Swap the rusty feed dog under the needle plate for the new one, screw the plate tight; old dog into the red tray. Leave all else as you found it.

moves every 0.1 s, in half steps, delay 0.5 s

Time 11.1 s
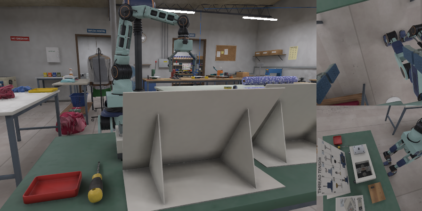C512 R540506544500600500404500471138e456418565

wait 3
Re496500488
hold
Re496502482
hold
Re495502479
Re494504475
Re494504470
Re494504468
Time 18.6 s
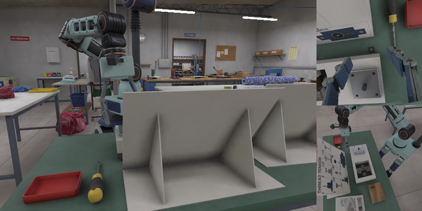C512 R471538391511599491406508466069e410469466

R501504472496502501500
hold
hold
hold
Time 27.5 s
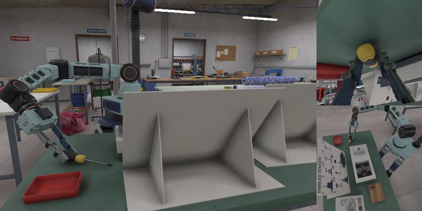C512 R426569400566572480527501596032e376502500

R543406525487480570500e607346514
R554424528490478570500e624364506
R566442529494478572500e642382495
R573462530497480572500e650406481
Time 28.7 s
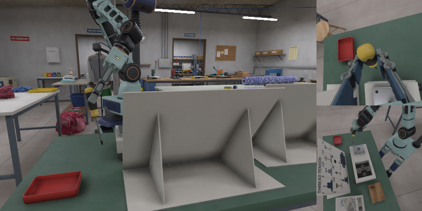C512 R450525416450578463459516590032e434427498

R507530504
R501518501
hold
R499510499504498493500
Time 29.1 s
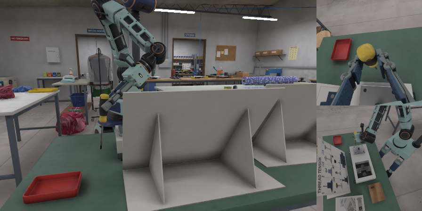C512 R459534419433563461452502588032e445435479

R499510499509498486500
R497510500513500476500e460488530
R496510501518500466500e444486542
R494508500524500461500e437488547
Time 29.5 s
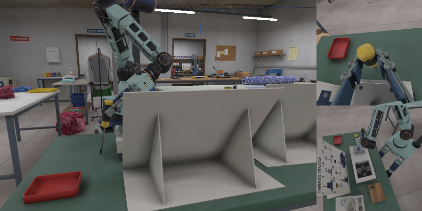C512 R460537420430560461452500588032e448438474

R494508500525500460500e435494542
R494508500524500461500e434504535
R496508501522500460500e431514527
R496508501522500460500e429522518
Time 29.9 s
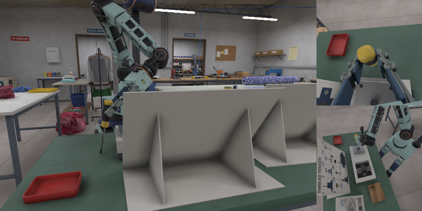C512 R459536420438571465451501587032e441435480

R494508500524500461500e426532509
R496508498521500464500e432538504
R496510498516500471500e446536501
R497510500510500479500e463526499
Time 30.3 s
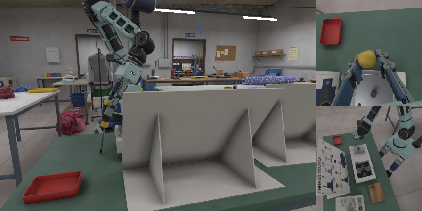C512 R458536420460589477451501587032e428434488

R499510501506500489500e480516497
hold
hold
R500500500
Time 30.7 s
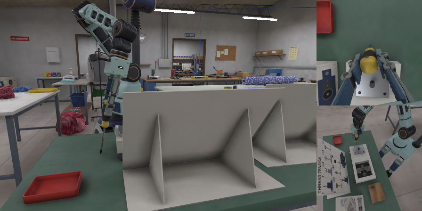C512 R457536419481598489451500587031e416440490

R500486500503502497500
R501456501502504496500
R506426500500508497500e509480521
R515406505500518497500e519476520
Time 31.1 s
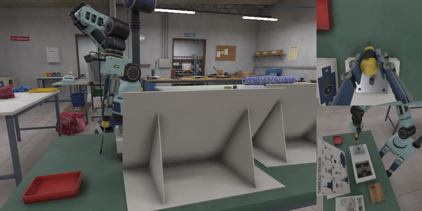C512 R457536419485598491451501587031e414441490

R530396508502526496500e532470519
R551402515503530494500e544468514
R572418523503532494500e552468506
R593442528503534494500e558470500
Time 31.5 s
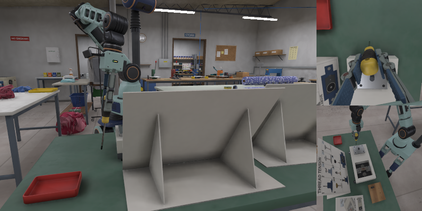C512 R457530420487599492453501588031e414440492

R604464534503532494500e560476496
R609482537503530494500e557480493
R609492540500530494500e554484493
R609502542500528494500e552486494
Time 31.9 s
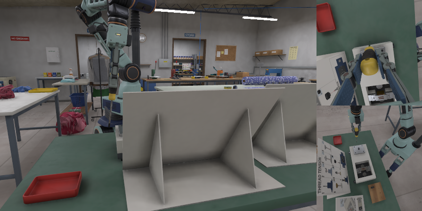C512 R466508422490599496471501596031e420434496

R609508545500528494500e552488494
R609512548499528493500e551490496
R606514551499526493500e556486510
R595518550499524493500e569478531
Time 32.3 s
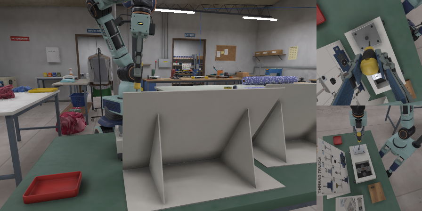C512 R488501430493600500495500600031e433429495

R578522542499520493500e559480535
R549530528497514494500e538488525
R525536515499508496500e524492513
R508532506e511498503
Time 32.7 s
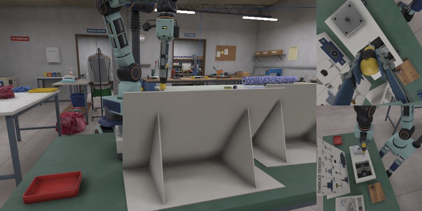C512 R512503440496600501516500599031e445426494

R503522500e503500497
R499510499e500502497
hold
hold
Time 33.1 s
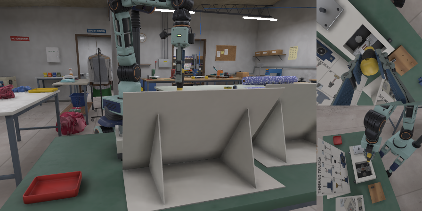C512 R526509448499600500529500596031e457423499

hold
R501510499
R501518499499500501500
R501520499
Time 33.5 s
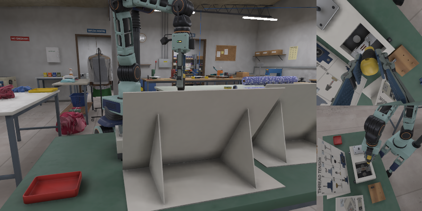C512 R527513448500600500529500596031e458422499

R500516500500492500500e507500499
R500510500500452500500
R501506501499406501500
R500506500500384500500e474514470
R499506499500382500500e466520458
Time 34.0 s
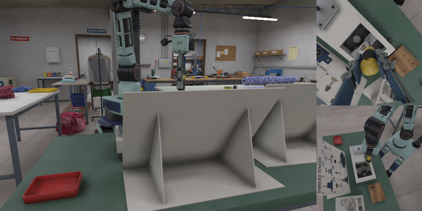C512 R527515448500600500529500596031e459423498

R499504501500380500500
R499504501500378500500e462532448
R499504499501378501500
R499504499503380500500e463544438
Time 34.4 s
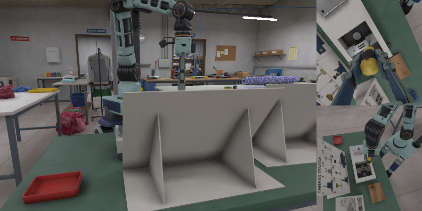C512 R528517448500600499484501599031e457424495

R497504500501380501500
R497504500500378500500e469552438
R496504498501378501500
R497504497503380500500e479558440
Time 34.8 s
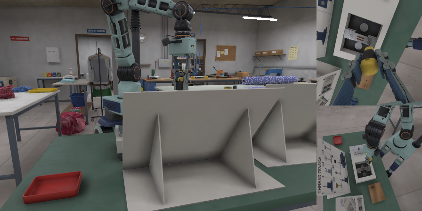C512 R527517449500600499419500558031e451428488

R497504497501382501500
R499504499501380501500e489560447
R497504497500380500500
R497504497500382500500e495560455
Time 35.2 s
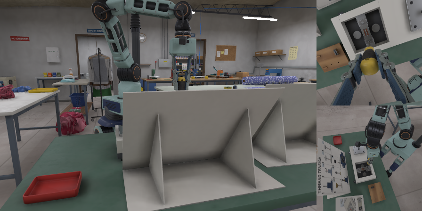C512 R527517449500600499408499462031e443440473

R497504497500380500500
R500504497499380501500e505558462
R500504497499380501500e506546472
R500504494500380500500e503518489
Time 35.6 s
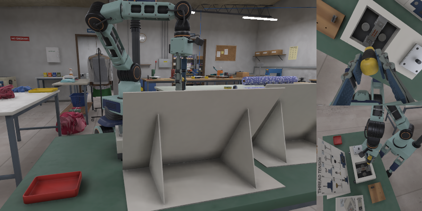C512 R527517449500600500472500404031e440452462

R499504496500380500500e499502499
R500502497500390500500e497490506
R501494499497430500500
R501486499497482500500
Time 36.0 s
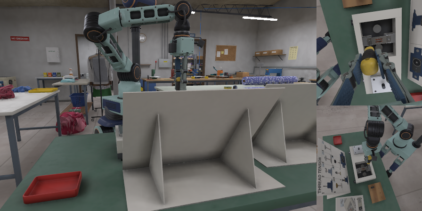C512 R526517449500600500548500412031e440461455

R500486500497546500500
R499494501500594500500
R497498503500614500500
R499500501499618499500
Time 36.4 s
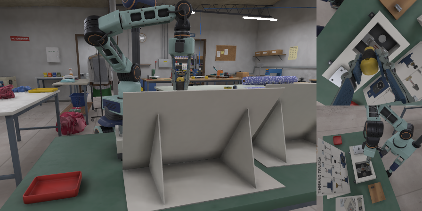C512 R527517448500600501599500486031e440463455

R499500501499618499500e502448545
R499498501500620497500
R500498500500620497500
R501500501500618500500e519448551
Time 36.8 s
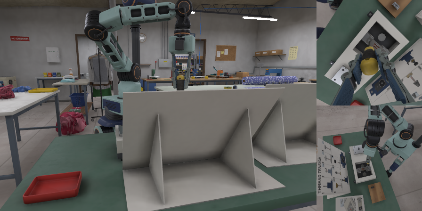C512 R527515448500600499590500456031e440457459

R501500501500620500500
R501500501499620499500e525452556
R501498501499618499500
R501498499499618499500
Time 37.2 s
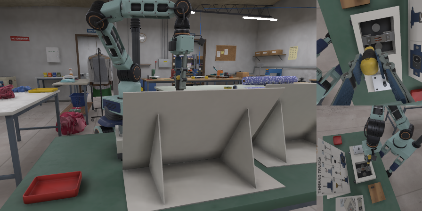C512 R526515448500600500511500401031e442441472

R503498500499618499500e535466555
R501500501499618499500
R500500500500618500500
R501500499500618500500e533482538
